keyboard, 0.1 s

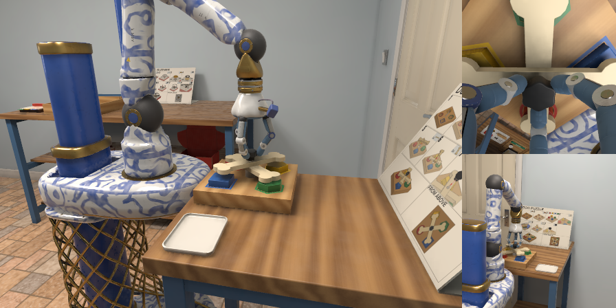R 44 229 723, 0 100 0, -100 0 0, 28, tips 0 -22 146, 19 11 147, -20 11 147. Base. Camera 336, -1 31 95, 100 2 0

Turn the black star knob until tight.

> q1 x15 thumb 0 -2 1 index 4 1 1 middle -4 2 2
